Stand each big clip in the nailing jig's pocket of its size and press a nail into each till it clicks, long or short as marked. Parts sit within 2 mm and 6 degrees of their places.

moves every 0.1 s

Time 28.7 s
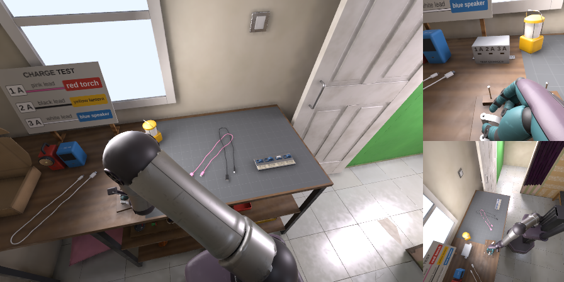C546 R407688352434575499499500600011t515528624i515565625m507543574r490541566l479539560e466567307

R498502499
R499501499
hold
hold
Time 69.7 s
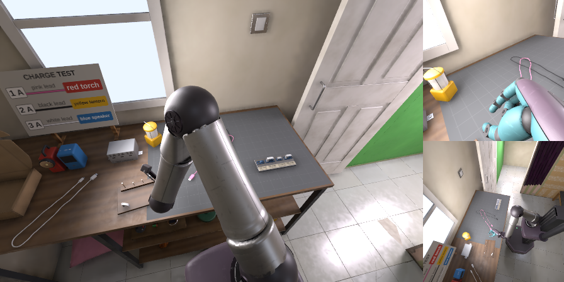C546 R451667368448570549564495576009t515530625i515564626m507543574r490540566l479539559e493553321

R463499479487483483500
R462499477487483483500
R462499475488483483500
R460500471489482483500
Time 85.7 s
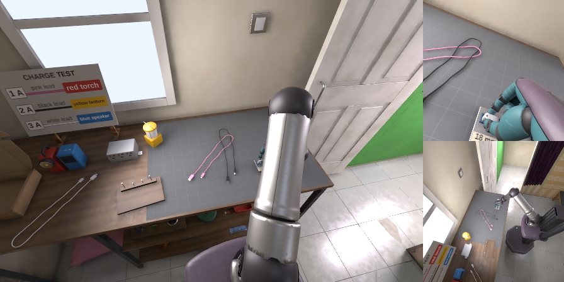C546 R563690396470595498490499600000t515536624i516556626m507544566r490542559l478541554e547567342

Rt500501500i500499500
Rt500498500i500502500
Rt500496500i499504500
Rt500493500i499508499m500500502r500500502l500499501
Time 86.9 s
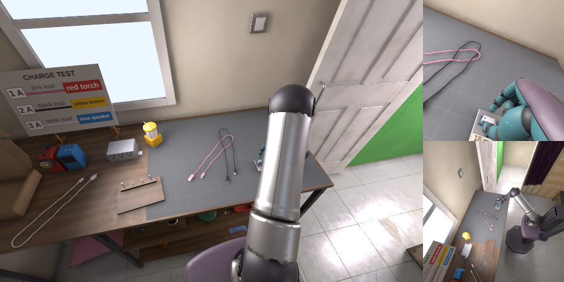C546 R563685396470595499490498600010t515530624i515564625m506545572r490541564l478539559e547565341

R499466499t501506499i501495499m500499500r500499500l500500499
R494459499501498500500t500502500i500499500m500499502r500499501l501500500
R485454498502497500500t501505499i501495499m500500499r500500499l501500499
R470457498504496502500t500501500i499500500m500500501r500500501l500500501
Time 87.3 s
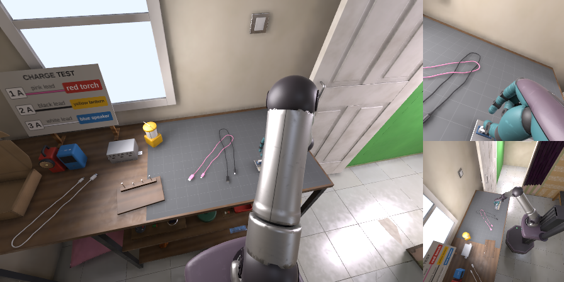C546 R561674396470595499489497599004t515534624i516561625m506543573r490540565l479539559e542556335

R454465497506495505500t500504499i500496499m500500499r500500499l500500499
R442477497509494509500t500499500i500501500m500500501r500500501l500500501
R436487496510493512500t500503499i500497499m500500499r500500499l500500499
R434493495511492514500t500499500i500501500m500500501r500500501l500500501
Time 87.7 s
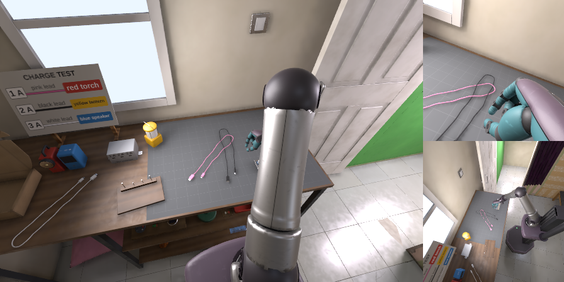C546 R541664396460592506482485597000t515536623i516559624m506544573r490540565l478539559e538549329

R435496493510491515500t500503499i500498499m500500498r500500499l500500499
R435497491508491514500i500498500m500500497r500500497l501500497
R435497488505491510500i500498500l501501497
R434497485502492507500t500501500m500500497r500500497l501501497
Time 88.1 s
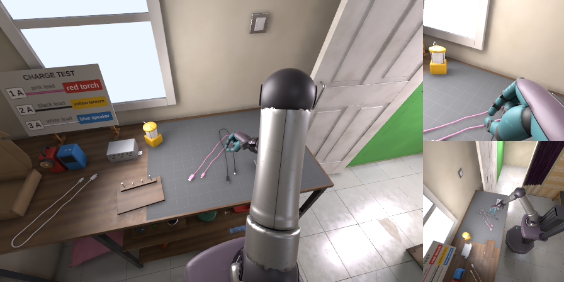C546 R517662393447584509475474593000t515538623i516557624m506544570r490540562l479540556e536549329

R434497481501492504500m500500497r500501498
R435498479500493503500t499495502i499504502m500500502r500499503l500500502
R436498478500492502500m500500502
R436498478499492502500
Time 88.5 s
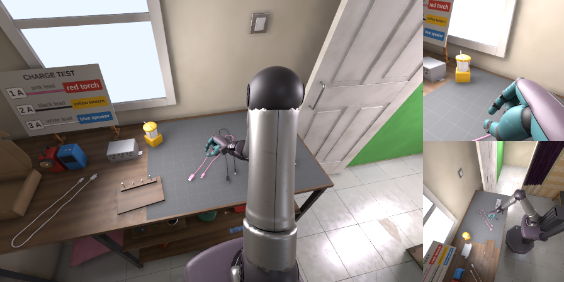C546 R495662387444582504468473591003t515535624i515561626m507544571r490539564l479540557e530548328

R436499478499492502500t500498500m500500502r500500502l500500502
R436499479499493502500
R435500479499493502500m500500502r500501501e472500497
R435500479499493501500m500500502l500499501
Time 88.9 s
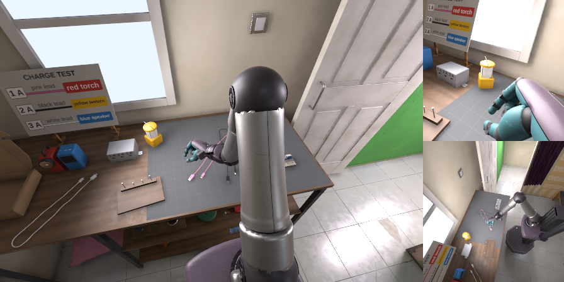C546 R472662380442581498460474588004t515533624i515561626m507544573r490540566l479540559e522547327

R435501480499493499500
R436500481499494495500
R438500482500496489500
R441499483501497483500
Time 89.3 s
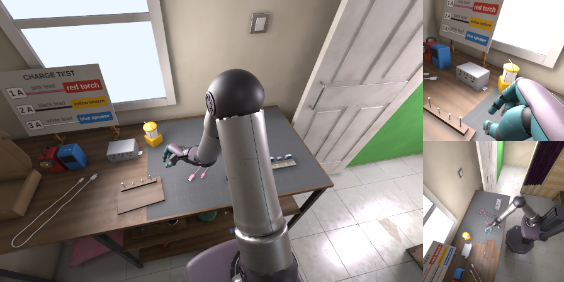C546 R451662373448585494453478585004t515533624i515561626m507543574r490540566l478539560e511547323

R446499485502498479500
R450500486502499477500
R452500488503499477500
R450501487504498477500
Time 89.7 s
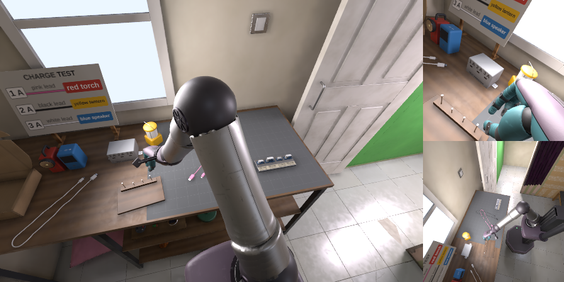C546 R434663369473596495447490584004t515533624i515561626m507543574r490540566l479539560e499544314

R445501487505498477500
R442502485505497479500
R440504485504497483500
R447509487503497489500
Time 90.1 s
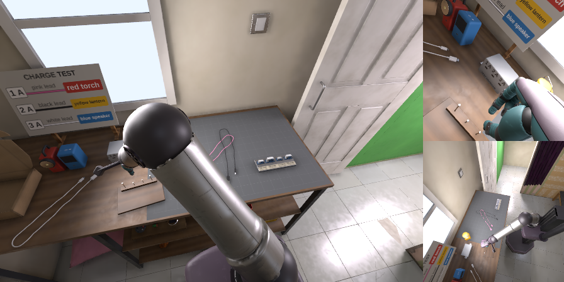C546 R415665365496600498442499582004t515533624i515561626m507543574r490540566l479539560e482549303

R456515490502498494500e466525492
R470520493502498497500e472524496
R483522495e478521498
R494519498
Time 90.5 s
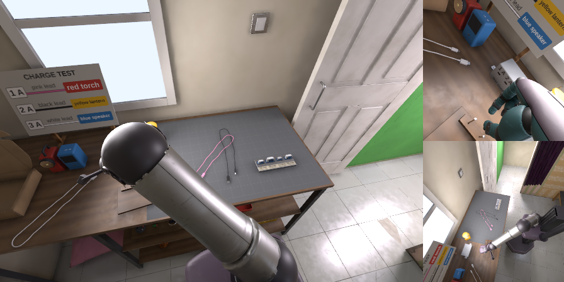C546 R405672363501600500441500580004t515533624i515561626m507543574r490540566l479539560e472557301

hold
R501504500
hold
hold
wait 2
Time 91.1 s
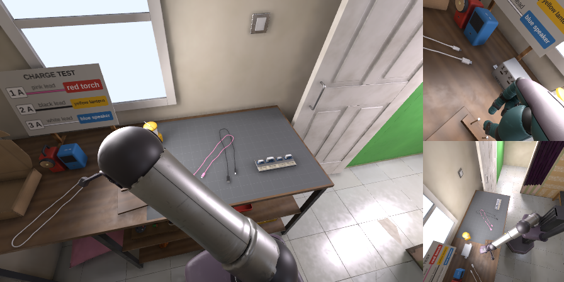C546 R404674363500600500440500580004t515533624i515561626m507543574r490540566l479539560e470559301

R503499499
hold
hold
hold
hold
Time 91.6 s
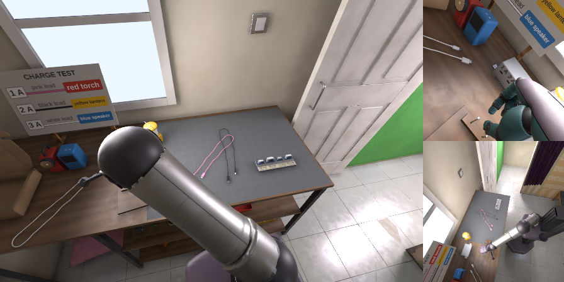C546 R405674363500600500440500580004t515533624i515561626m507543574r490540566l479539560e470559301

R499505500
R498510499
R497515499
R497516498
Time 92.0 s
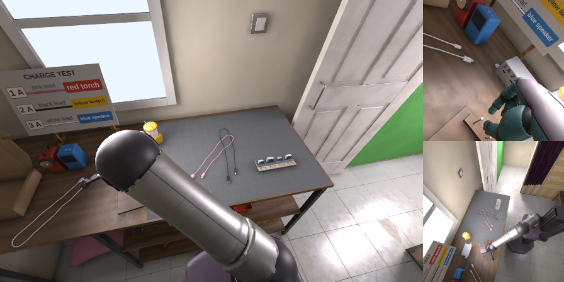C546 R404677363500600500440500580004t515533624i515561626m507543574r490540566l479539560e468561301

R498516499
R500515499
R501512500
R501509499
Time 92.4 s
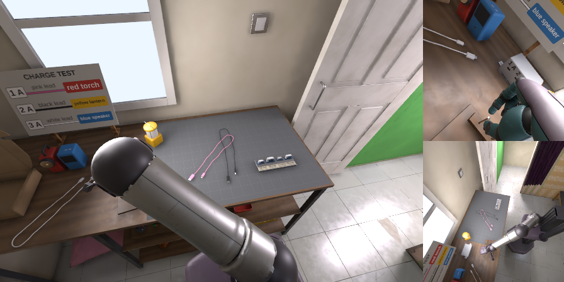C546 R403682363500600500440500580004t515533624i515561626m507543574r490540566l479539560e465565301

R501506499
R501503499
hold
hold
Rt500504500i501493499
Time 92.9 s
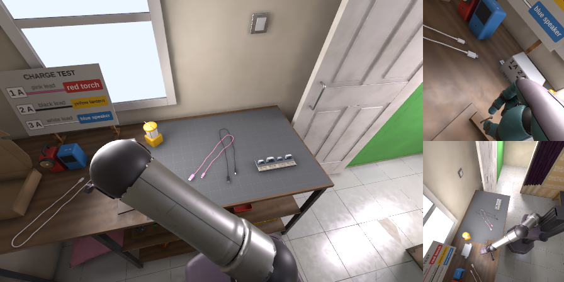C546 R403684363500600500440500580004t515533624i515561626m507543574r490540566l479539560e463566300

hold
Rt500504500i501493499
Rt500504500i500495500
Rt500504500i500496500
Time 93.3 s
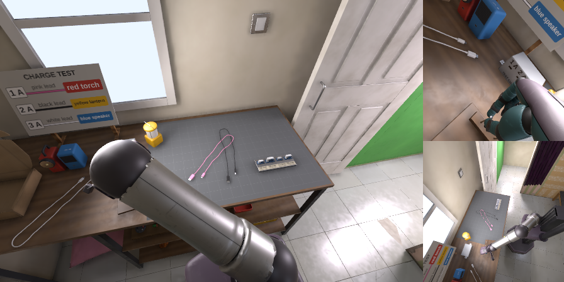C546 R403684363500600500440500580000t515537624i516554626m507543574r490540566l479539560e463566300

Rt500501499i500499499
Rm500500499r500500499l500501499
Rt501501499m500500498r500500498l500501498
Rt501502500i500498500
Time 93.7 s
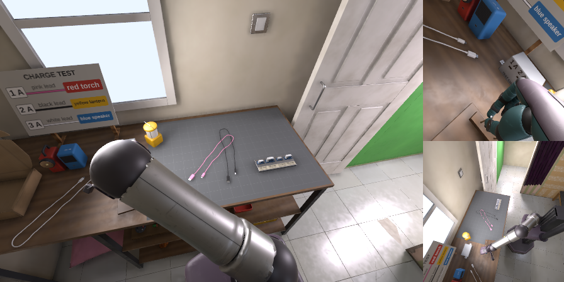C546 R403684363500600500440500580000t515538624i516554625m507544573r490540565l478539559e463566300

hold
Rm500500499
hold
Rl501500499
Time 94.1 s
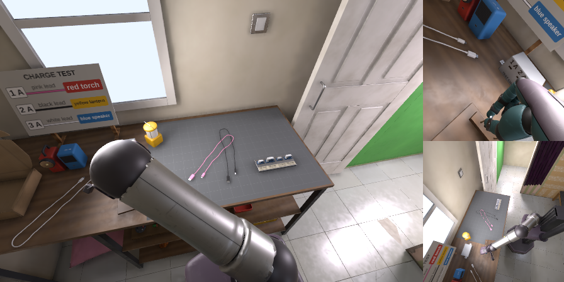C546 R403684363500600500440500580000t515537624i516553626m507544572r490540564l478540558e463566300

R501497500
R501494500
R501489500
R501485500
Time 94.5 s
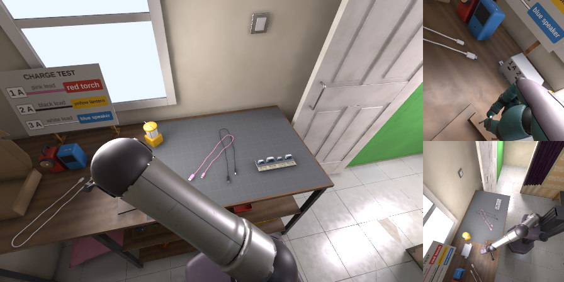C546 R403682363500600500440500580000t515537624i516553626m507544571r490540564l479540557e464565300

R501476500
R504467500500502501500
R515459502499504503500
R530458505499506506500
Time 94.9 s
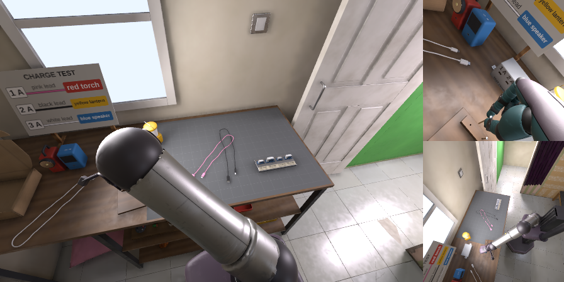C546 R406671363498600500443499582000t515537624i516553626m507544571r490540564l479540557e470558300

R547467509498508512500
R557478511497509517500
R559489512496508521500
R555494511496507523500e530485519
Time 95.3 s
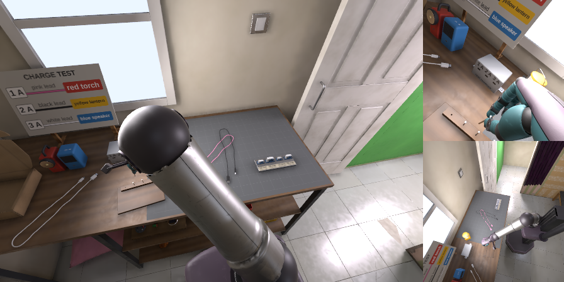C546 R423664367478598498452491587000t515537624i516553626m507544571r490540564l479540557e481548300

R551497510497506524500e526492523
R548498509498506524500
R549498509499505524500
R551498510499506523500
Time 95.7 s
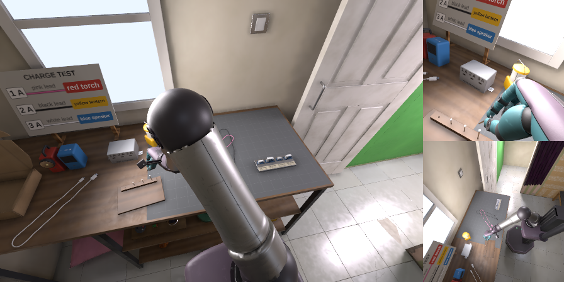C546 R438663371452588499462480590000t515537624i516553626m507544571r490540564l479540557e490546308

R557498512500507520500
R561498513500510516500
R565498515501512511500e519504521
R566498516501514506500e518502515
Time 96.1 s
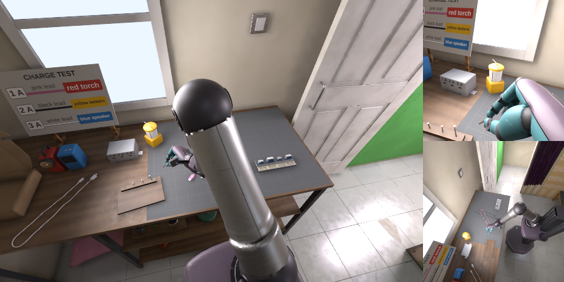C546 R458662375437578506477474594000t515537624i516553626m507544571r490540564l479540557e497548318

R567498518500515502500e517500511
R566498518500515501500e518499510
R566498518500515500500
R566499518500516500500
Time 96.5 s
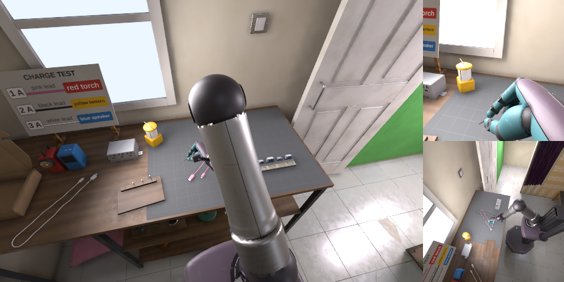C546 R480662382439577517494474596000t515537624i516553626m507544571r490540564l479540557e503548322

R566499518500516500500
R566500519500516500500
R566501518501515500500e518506514
R566501518500515500500e516506514
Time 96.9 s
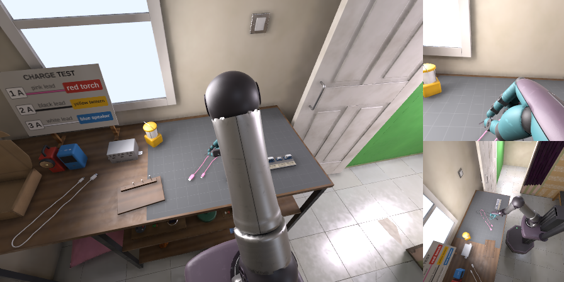C546 R503662389443577529513474596000t515537624i516553626m507544571r490540564l479540557e511549326

R565501517499516497500e514503508
R563500517496516493500e511498501
R558500515492516488500
R551499512489515484500
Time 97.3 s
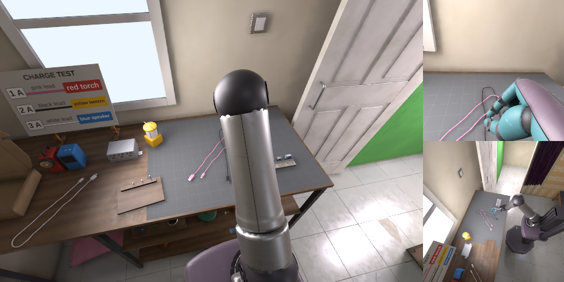C546 R525662395455583533528478593000t515537624i516553626m507544571r490540564l479540557e515549327

R545499510487513482500
R542500508485512481500
R542500507484511481500
R544501506484511481500
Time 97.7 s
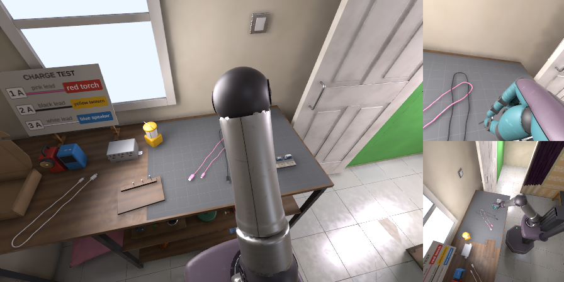C546 R540663397479595522537487592000t515537624i516553626m507544571r490540564l479540557e514545322

R550500505484511482500
R555502504485510483500
R559504504488510487500
R558508503491509491500
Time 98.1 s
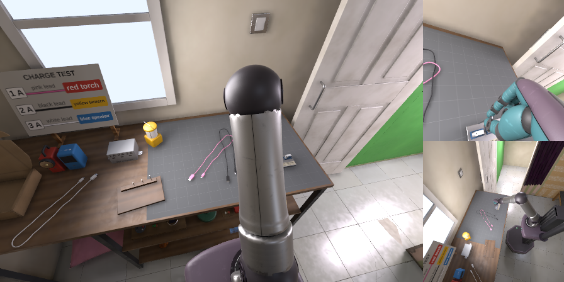C546 R560664398498600507547495588000t515537624i516553626m507544571r490540564l479540557e519545323

R550514502495507495500
R539519501
R524522500499502499500
R512522500
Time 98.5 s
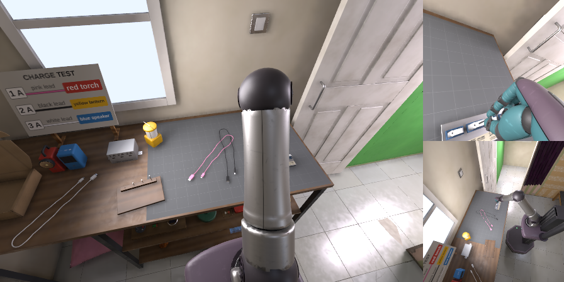C546 R572670398501600503551497586000t515537624i516553626m507544571r490540564l479540557e526549330

R504515500
hold
hold
hold
hold
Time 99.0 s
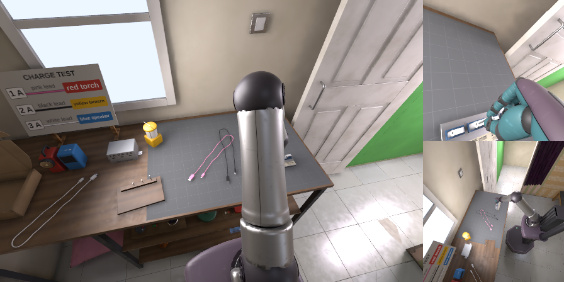C546 R573674399502600503551496586000t515537624i516553626m507544571r490540564l479540557e525553333

hold
R500500499
R499500498
hold
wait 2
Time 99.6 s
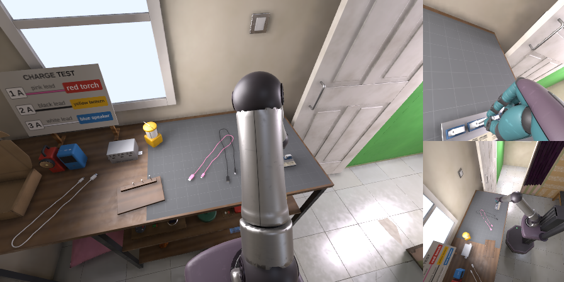C546 R572674398502600503551496586000t515537624i516553626m507544571r490540564l479540557e524553333

R500501499501500500500e491505504
R500501499502500500500e487507505
R500502499503500500500e486508506
hold
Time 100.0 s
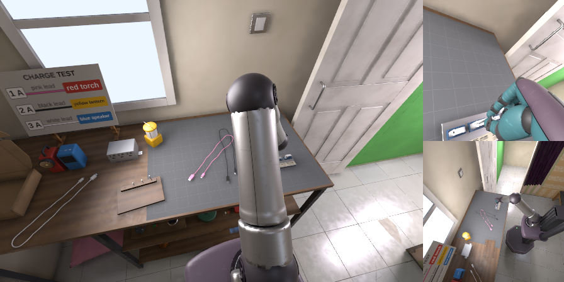C546 R572675398502600505551495586000t515537624i516553626m507544571r490540564l479540557e521554334

hold
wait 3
R500500499
R500501499
R500502499
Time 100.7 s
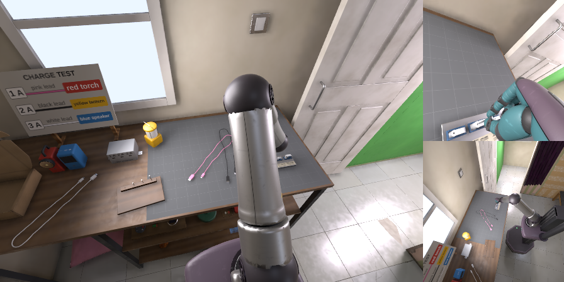C546 R572675398502600506551494586000t515537624i516553626m507544571r490540564l479540557e520555335

R500502499
R500503499
R500505499
R500507499
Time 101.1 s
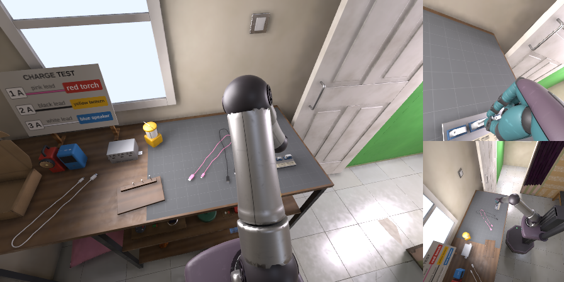C546 R572676398502600506551494586000t515537624i516553626m507544571r490540564l479540557e519556336

R500509499
R500510499
R501510499
R501509500
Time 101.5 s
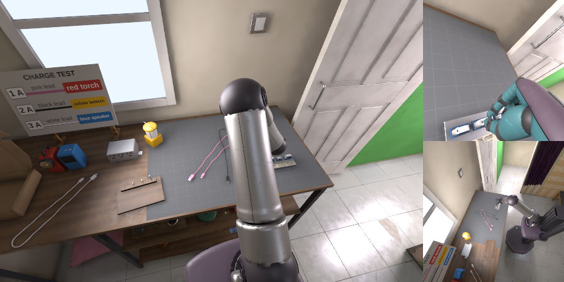C546 R572680398502600506551494586000t515537624i516553626m507544571r490540564l479540557e518559338

R501506499
R500503499
hold
hold
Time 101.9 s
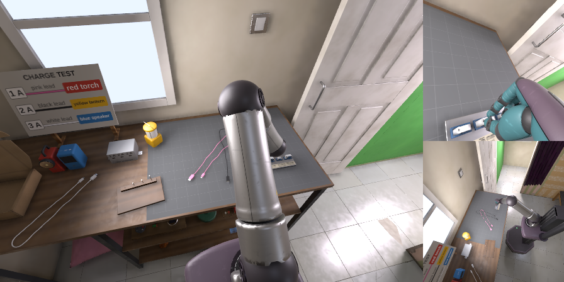C546 R572682398502600506551494586000t515537624i516553626m507544571r490540564l479540557e517561339

hold
Rt499501500
Rt500499500i500499500
Rt500498500i500502500
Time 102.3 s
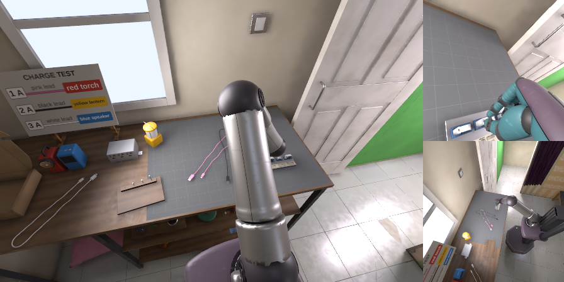C546 R572681398502600506551494586000t515537625i516553626m507544571r490540564l479540557e517561339

Rt500496500i499505500
Rt500495500i499509500m500500501r500500501l500500501
Rt501496500m500500502
Rt501500500i500505499r500500502l500500502
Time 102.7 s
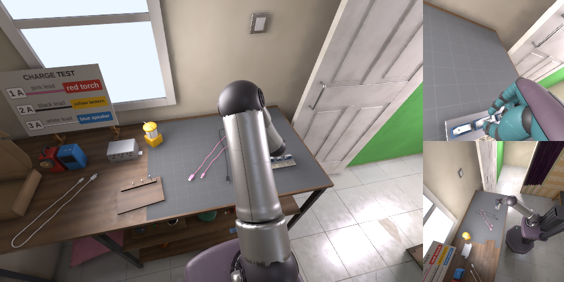C546 R572681398502600506551494586005t515532625i515561626m507544573r491540565l479540558e517561339

Rt500501500i500501499
Rm500500501
hold
R500497499
R500494499l500499500
R501488499
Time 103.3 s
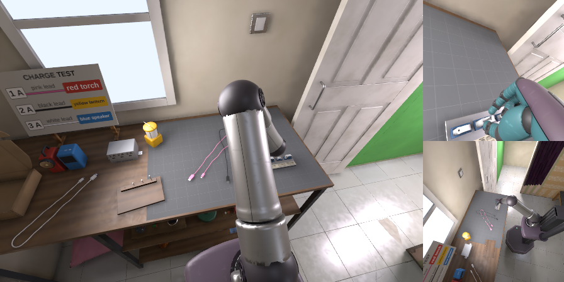C546 R572681398502600506551494586004t515533625i516560625m507544574r491540566l479539559e517560339

R501481499
R499474499
R496468499501498500500
R485467498503496502500
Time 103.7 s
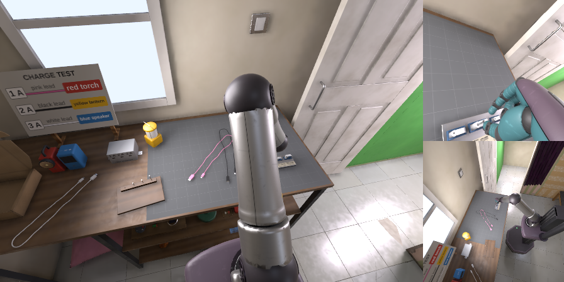C546 R572673398502600506551494586004t515533625i516560625m507544574r491540566l479539559e521553333

R471469496506494505500
R458477494509492509500e490482477
R453485493513491512500
R456492493515490515500
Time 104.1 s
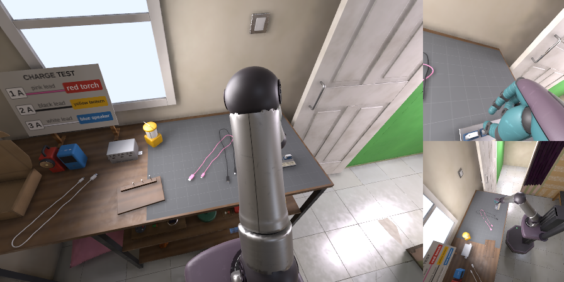C546 R560664398493599516544489589004t515533625i516560625m507544574r491540566l479539559e519546325

R461496493516490516500
R466497493516490517500
R467498493516490518500
R465499493516489519500
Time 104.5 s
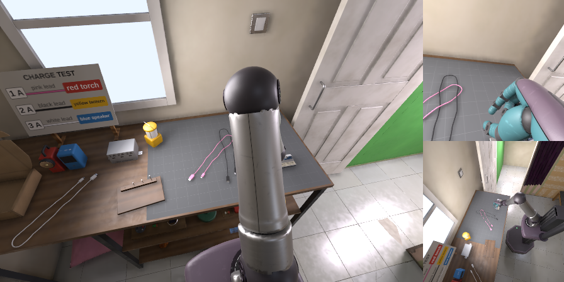C546 R546663396472591532536480591004t515533625i516560625m507544574r491540566l479539559e520547326

R461499492515487518500
R454499491511485515500
R445498490507484510500e495506506
R438498488503484506500e485501499
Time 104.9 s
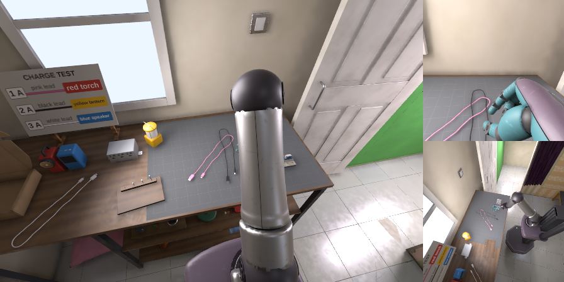C546 R530662394451579537526472593004t515533625i516560625m507544574r491540566l479539559e522551331

R435497487501483502500
R434497486500483501500
R435498486499483500500
R435500485499483500500
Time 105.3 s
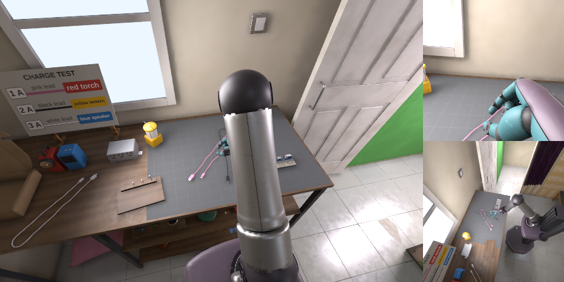C546 R507662390443577527508472596004t515533625i516560625m507544574r491540566l479539559e516549328

R435500485499483499500
R435500485499484498500e477498489
R434500484499484497500e475497487
R438500485498486493500
